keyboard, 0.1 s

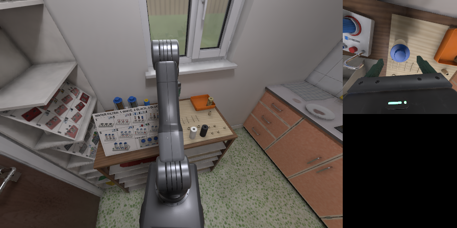R 14 594 767, 0 100 -1, 88 0 47, 94. Base. Camera 777, 0 72 69, 100 0 0

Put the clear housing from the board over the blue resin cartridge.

> f6
